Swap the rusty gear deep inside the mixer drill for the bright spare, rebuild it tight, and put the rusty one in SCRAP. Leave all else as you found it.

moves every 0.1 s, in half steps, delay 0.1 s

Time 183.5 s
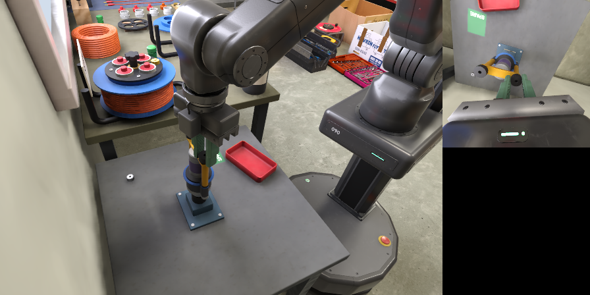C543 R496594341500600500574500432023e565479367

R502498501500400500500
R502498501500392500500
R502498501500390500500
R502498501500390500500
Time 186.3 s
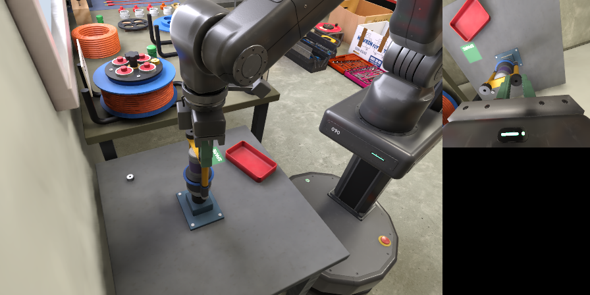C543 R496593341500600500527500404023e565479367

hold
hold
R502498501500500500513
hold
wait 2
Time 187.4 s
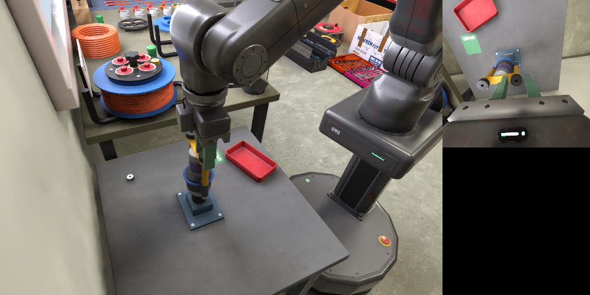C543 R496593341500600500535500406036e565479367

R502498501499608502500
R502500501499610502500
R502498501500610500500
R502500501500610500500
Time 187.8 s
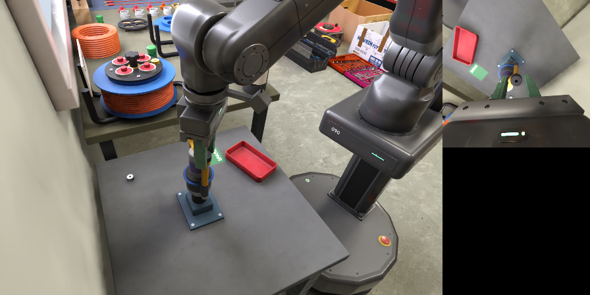C543 R496593341500600500463500407036e565479368

R502500501500610500500
R502498501500612500500
R502498501500612500500
R503498500500610500500
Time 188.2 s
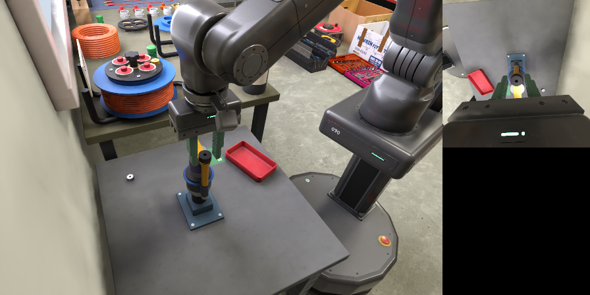C543 R496593341500600500406500465036e565479368

R503498500500610500500
R500498500500610500500
R500498500500610500500
R502500501500612500500
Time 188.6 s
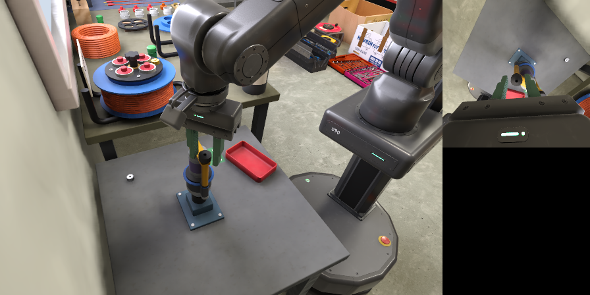C543 R496593340500600500411500546036e565479367

R502498501500612500500
R502498501499610502500
R502498501499610502500
R502498501500610500500
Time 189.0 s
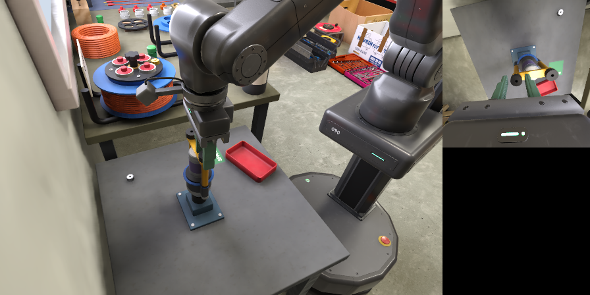C543 R496593341500600500475500597036e565479368

R502500501500610500500
R502500501500612500500
R503498500500612500500
R502498501500610500500
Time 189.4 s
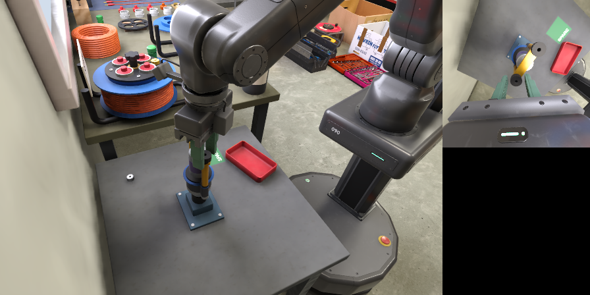C543 R496593341500600500555500583036e565479367

R502498501499610502500
R502498501499610502500
R503498500500610500500
R502500501500612500500
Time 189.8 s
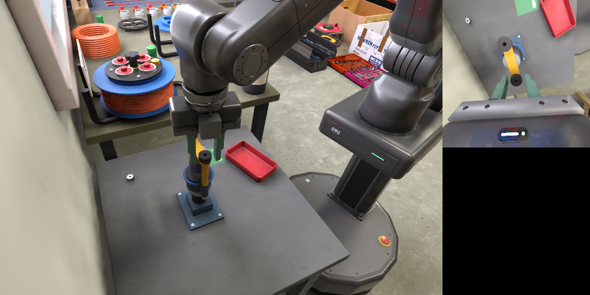C543 R496593341500600500599500515036e565479368

R502500501500612500500
R502498501500602500500
R502498501500564500500
hold
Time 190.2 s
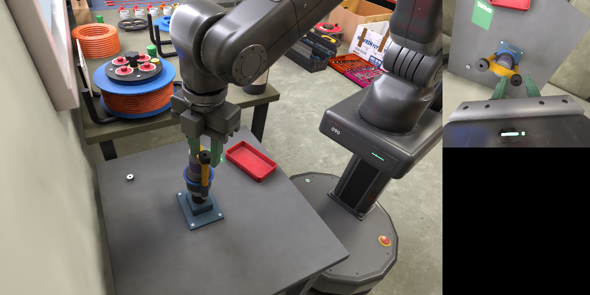C543 R496593341500600500579500438036e565479368

hold
R503498500499500502500
hold
hold
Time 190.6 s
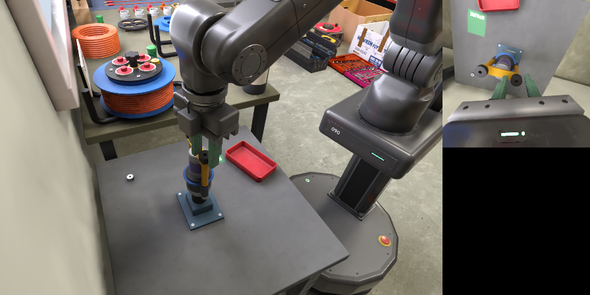C543 R496593341500600500572500431036e565479368

R500498500500500500464
hold
hold
hold
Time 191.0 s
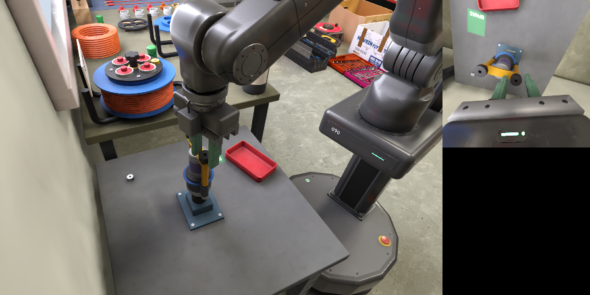C543 R496593340500600500572500430028e565479368

hold
hold
R502500501500492500500
R502500501500452500500
R502500501500412500500
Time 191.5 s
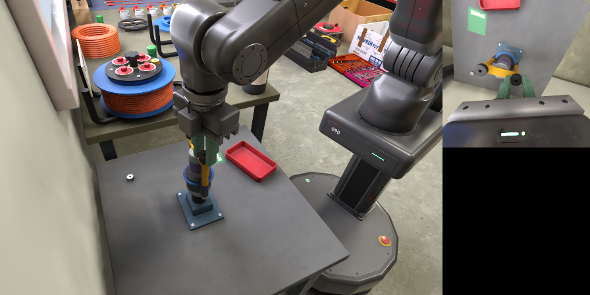C543 R496593340500600500577500436023e565479368

R502500501500394500500
R502500501500390500500
R502500501500390500500
R502500501500390500500
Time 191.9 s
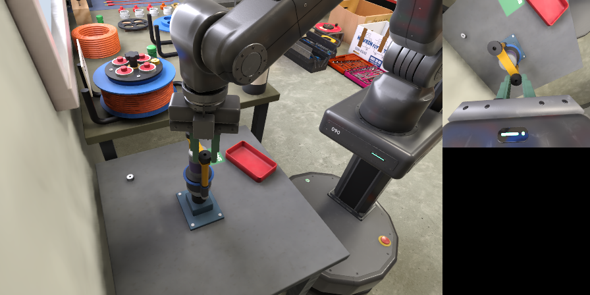C543 R496593340500600500600500510023e565479368

R502500501500388500500
R502500501500388500500
R502500501500390500500
R502500501500390500500
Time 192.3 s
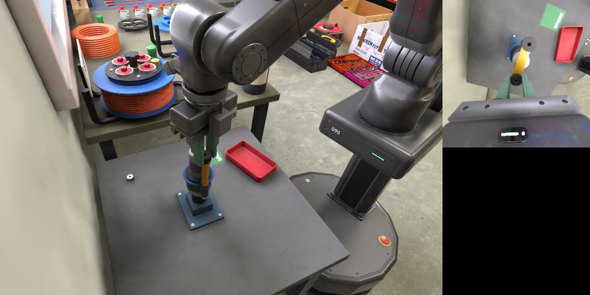C543 R496593340500600500559500580023e565479368

R502500501500390500500
R502500501500390500500
R502500501500388500500
R502500501500388500500
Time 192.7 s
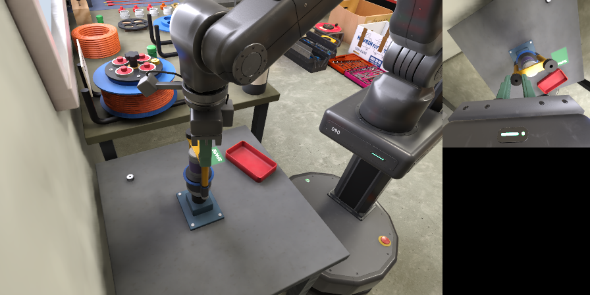C543 R496593341500600500481500598023e565479368

R502500501500390500500
R502500501500390500500
R502500501500388500500
R502500501500388500500
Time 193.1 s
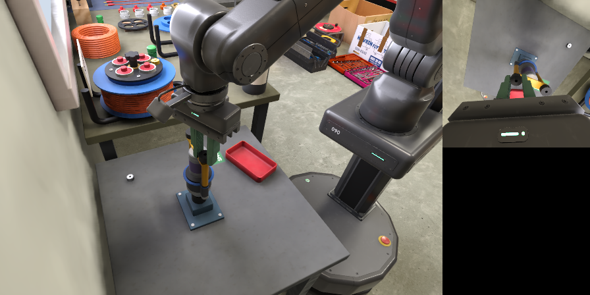C543 R496593341500600500414500551023e565479368

R502500501500390500500
R503500500500390500500
R503500500500390500500
R503500500500390500500
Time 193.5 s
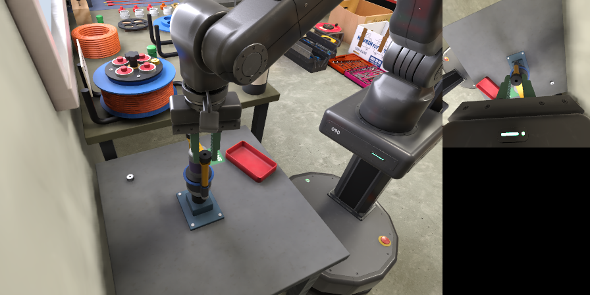C543 R496593341500600500404500470023e565479368

R503500500500388500500
R503500500500388500500
R503500500500390500500
R503500500500390500500
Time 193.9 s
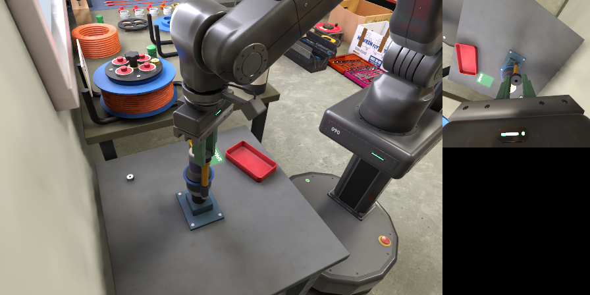C543 R496593341500600500458500409023e565479368

R503500500500390500500
R502500501500396500500
R502500501500436500500
R502500501500478500500
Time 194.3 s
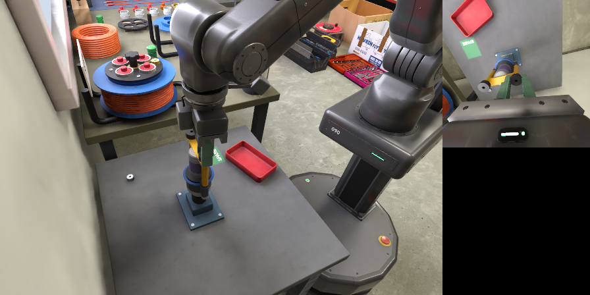C543 R496593340500600500533500406023e565479368

R503500500500496500500
hold
R503500500500500500514
hold
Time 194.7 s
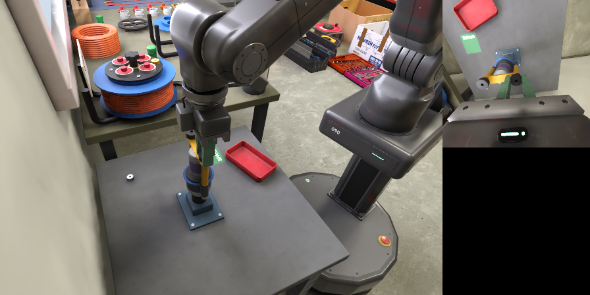C543 R496593340500600500537500407023e565479368

hold
R502498501
R502498501500508500500
R502498501500546500500
